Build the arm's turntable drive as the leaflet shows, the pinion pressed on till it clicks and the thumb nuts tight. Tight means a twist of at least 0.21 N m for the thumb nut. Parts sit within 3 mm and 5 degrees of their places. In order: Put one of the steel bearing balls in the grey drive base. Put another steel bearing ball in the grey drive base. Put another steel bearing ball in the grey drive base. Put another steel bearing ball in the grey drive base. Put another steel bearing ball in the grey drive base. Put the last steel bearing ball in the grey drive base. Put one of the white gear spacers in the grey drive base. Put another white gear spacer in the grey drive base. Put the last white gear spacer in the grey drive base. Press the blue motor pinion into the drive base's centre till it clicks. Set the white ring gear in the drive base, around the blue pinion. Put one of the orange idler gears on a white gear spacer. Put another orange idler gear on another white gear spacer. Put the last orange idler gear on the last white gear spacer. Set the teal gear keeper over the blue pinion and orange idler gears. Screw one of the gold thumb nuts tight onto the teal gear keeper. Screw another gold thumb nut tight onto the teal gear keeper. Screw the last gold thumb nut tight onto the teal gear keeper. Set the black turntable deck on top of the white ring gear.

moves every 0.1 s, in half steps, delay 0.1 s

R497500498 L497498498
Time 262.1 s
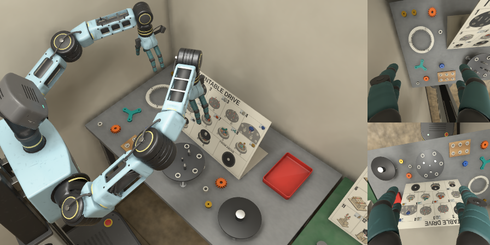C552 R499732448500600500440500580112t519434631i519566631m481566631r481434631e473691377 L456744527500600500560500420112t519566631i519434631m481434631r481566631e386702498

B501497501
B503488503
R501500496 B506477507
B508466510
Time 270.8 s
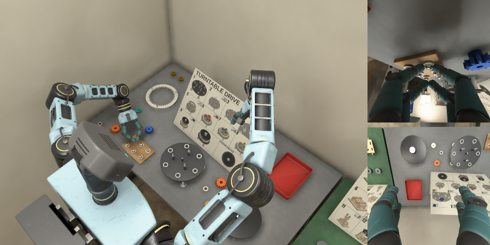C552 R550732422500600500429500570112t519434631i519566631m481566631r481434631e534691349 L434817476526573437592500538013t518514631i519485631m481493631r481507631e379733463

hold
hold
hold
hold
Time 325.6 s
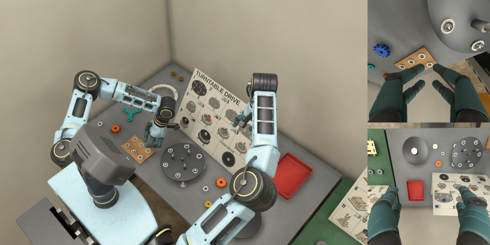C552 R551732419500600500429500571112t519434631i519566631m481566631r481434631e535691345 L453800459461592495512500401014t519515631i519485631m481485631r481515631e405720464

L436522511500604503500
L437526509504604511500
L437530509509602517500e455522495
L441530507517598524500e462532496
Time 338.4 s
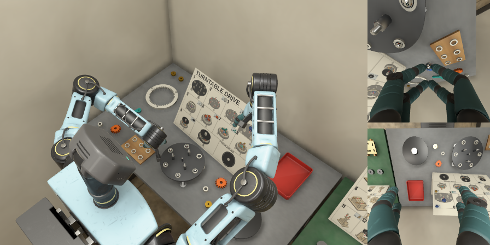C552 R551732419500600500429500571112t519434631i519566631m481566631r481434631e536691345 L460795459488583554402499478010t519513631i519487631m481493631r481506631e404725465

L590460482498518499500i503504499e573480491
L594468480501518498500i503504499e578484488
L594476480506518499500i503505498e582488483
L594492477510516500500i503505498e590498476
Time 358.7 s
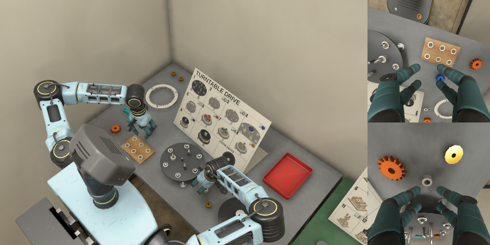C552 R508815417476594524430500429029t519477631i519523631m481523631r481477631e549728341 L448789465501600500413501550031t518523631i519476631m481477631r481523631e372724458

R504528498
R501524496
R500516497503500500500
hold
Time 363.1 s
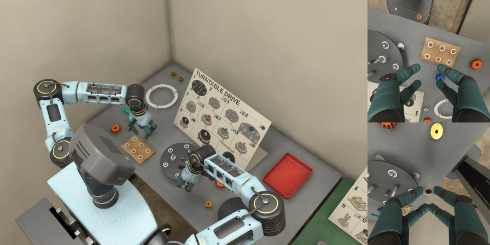C552 R490795408467594509474500403015t519484630i519515631m481506627r481494627e548720342 L448789465501600500413501550031t518523631i519476631m481477631r481523631e372723458

R500500497
hold
B503501500
B513505500
B525510500
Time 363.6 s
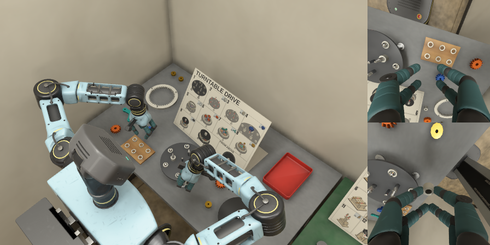C552 R490794409467594509475500403015t519484630i519515631m481506627r481494627e549720344 L449788466501600500413501550031t518523631i519476631m481477631r481523631e373723460

L503502505499500502500 B537514500
L502504507 B545517501
B549518501
B547518500
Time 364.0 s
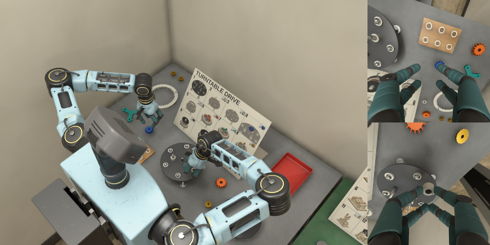C552 R498795426467594509475500403015t519484630i519515631m481506627r481494627e554720357 L456789482500600500413500549031t518523631i519476631m481477631r481523631e379723472

B541515500
B531512500
B519507500
hold
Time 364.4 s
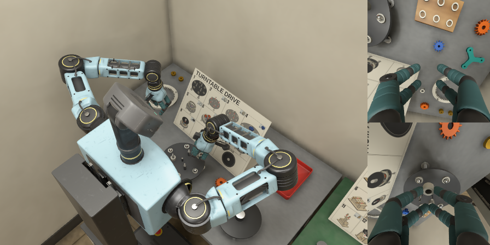C552 R505795442467594508475500403015t519484630i519515631m481506627r481494627e562720374 L463789498500600500413500550031t518523631i519476631m481477631r481523631e386723489

hold
hold
hold
hold
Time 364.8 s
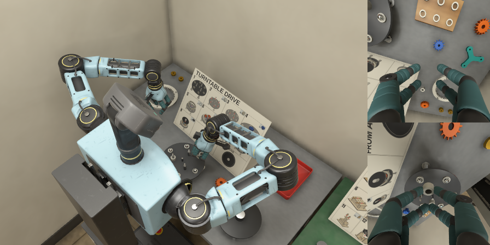C552 R504794441467594509475500403015t519484630i519515631m481506627r481494627e563720375 L462788497500600500413500550031t518523631i519476631m481477631r481523631e387723491

hold
hold
hold
hold
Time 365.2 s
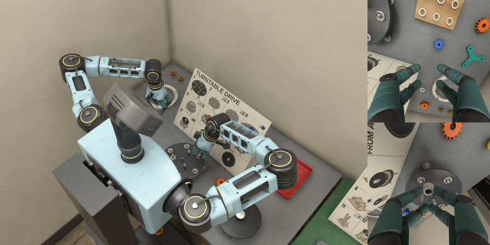C552 R505795442467594509475500403015t519484630i519515631m481506627r481494627e563720376 L463789498500600500413500550031t518523631i519476631m481477631r481523631e387723491

hold
hold
R492498494
R480496487
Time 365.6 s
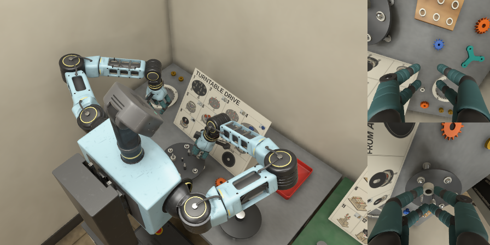C552 R504795442467594509475500403015t519484630i519515631m481506627r481494627e563720376 L463789498500600500413500550031t518523631i519476631m481477631r481523631e387723491

R459494478
R441492472
R432492467
R432492464
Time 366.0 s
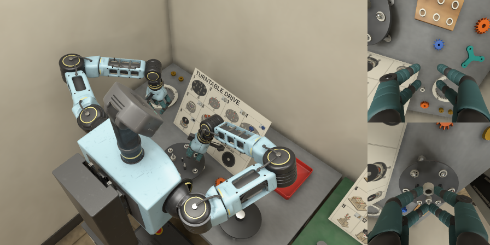C552 R496794438467594509474500403015t519484630i519515631m481506627r481494627e562718378 L463789498500600500413500550031t518523631i519476631m481477631r481523631e387723491

R442496470
R456500475
R474508485
R489514491
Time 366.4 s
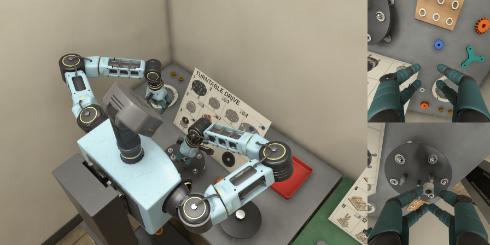C552 R488794434467594509474500403015t519484630i519515631m481506627r481494627e560717381 L463789498500600500413500550031t518523631i519476631m481477631r481523631e387723491

hold
R500506497
hold
hold
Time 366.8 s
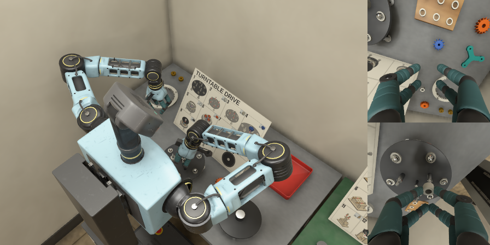C552 R487795434467594509475500403015t519484630i519515631m481506627r481494627e559718382 L463789498500600500413500550031t518523631i519476631m481477631r481523631e387723491

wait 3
R499502494
R499506492
R499512492
R498516493
R498518496
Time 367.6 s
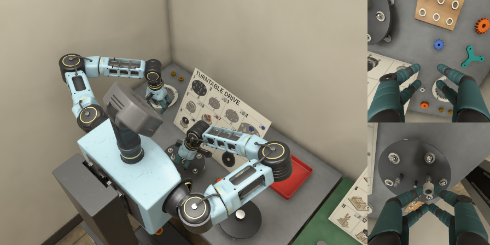C552 R487796433467594509475500403015t519484630i519515631m481506627r481494627e560718382 L463789498500600500413500550031t518523631i519476631m481477631r481523631e387723491

R500518497
R500516497
R501512498
R501512498
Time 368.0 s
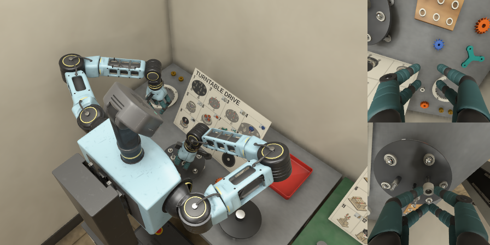C552 R487800433467594508475500403015t519484630i519515631m481506627r481494627e559720382 L463789498500600500413500550031t518523631i519476631m481477631r481523631e387723491

R501514498
R500518497
R500520497
R500522497
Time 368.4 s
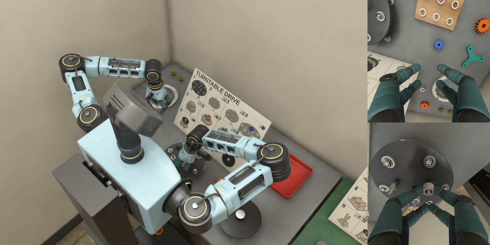C552 R487802433467594508475500403015t519484630i519515631m481506627r481494627e559721383 L463789498500600500413500550031t518523631i519476631m481477631r481523631e387723491

R500524497
R500520497
R500514497
hold
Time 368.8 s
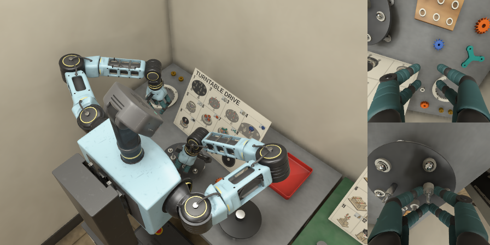C552 R487806433467594508475500403015t519484630i519515631m481506627r481494627e559724384 L463789498500600500413500550031t518523631i519476631m481477631r481523631e387723491

hold
hold
R500500497t500507498i500487495m500495498r500505498 L497502508501504498500
Rt500502499i500496498m500498499r500502499 L494506521504510498500
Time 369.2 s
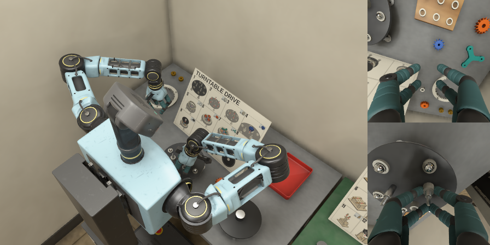C552 R487807433467594509475500403015t519484630i519515631m481506627r481494627e559724384 L463789498500600500413500550031t518523631i519476631m481477631r481523631e387723491

R500498497t500499500i500501500m500501500r500499500 L491516544505520497500
R500494497t500497500i500503500m500503500r500497500 L487524569509530495500
R500486497t500495500i500505500m500505500r500495500e501484498 L483532593512542491500
R501476498t500493500i500507500m500511502r500489502e498482499 L480538609513550490500
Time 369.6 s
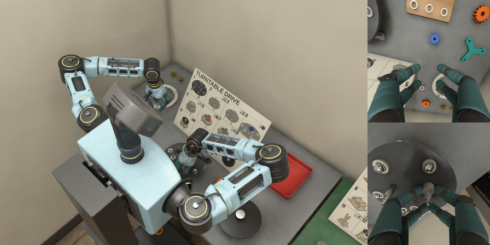C552 R487807433467594509475500403019t519482631i519517631m481508628r481492628e559724384 L462791505502600502418501558031t518523631i519476631m481477631r481523631e386724490

R502460497500500497500t500497500i500505500m500512503r500488503 L486538619514554488500
R509448495m500510503r500490503 L499536624515554487500e521506512
R530448488499500494500m500506502r500494502 L522528624515554484500e544498522
R553460481499500492500m500504501r500496501 L544520619514554483500
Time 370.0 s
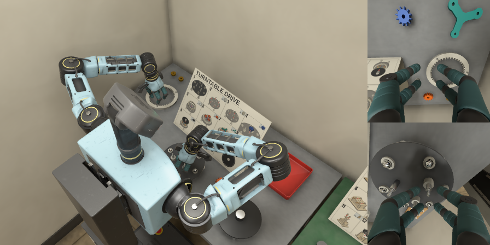C552 R487801433468594509474500403030t519477631i519523631m481519630r481481630e559720383 L460798524510599506439501579031t518523631i519476631m481477631r481523631e386726491

R581474472497500488500 L567512606514554483500
R600480467495500483500 L582506590511552483500
R614484462494500482500 L590506563510546485500
R619484459494500482500 L589510532508542483500
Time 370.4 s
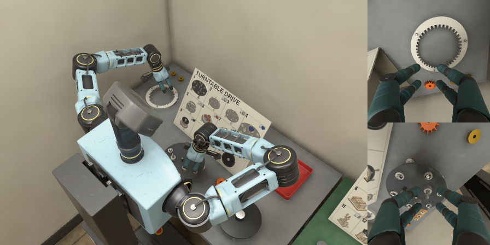C552 R501795428475597507474501403030t519477631i519523631m481522631r481478631e564714370 L472801545523597506470501596031t518523631i519476631m481477631r481523631e403727496

R621484460495498481500 L583518491507540485500
R622484458495500481500 L575524457505540484500e532514505
R622484458493500479500 L564528431504532488500
R619482459495500481500e507490429 L554530418502520491500
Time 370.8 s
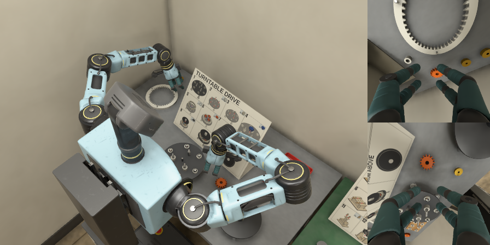C552 R522792421485599504474500403030t519477631i519523631m481523631r481477631e568712355 L486805543532595502494500600031t518523631i519476631m481477631r481523631e410730497

R612484461495500481500e505488435 L543530422
R604486465496500482500 L532530436
R589490471495500483500 L519528459
R571490477495500486500 L509524479
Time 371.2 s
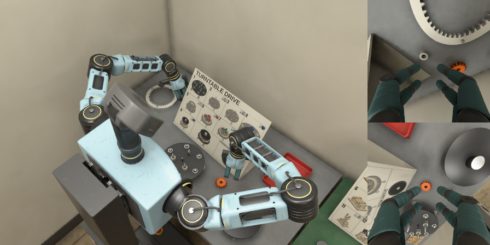C552 R538790415493600502474501403030t519477631i519523631m481523631r481477631e568710346 L492810532534594500500500600031t518523631i519476631m481477631r481523631e411730497

R551492484
R533496488498500493500
R516498492
hold
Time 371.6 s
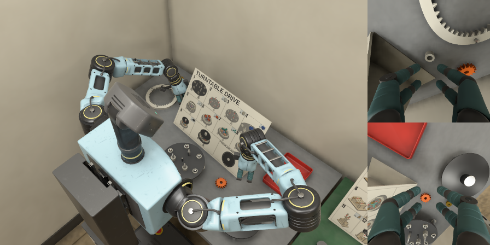C552 R549789412499600500474500403030t519477631i519523631m481523631r481477631e568711341 L494813530534594500500500600031t518523631i519476631m481477631r481523631e412731497

R502498497
L498500499
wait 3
L498502499
L498508499
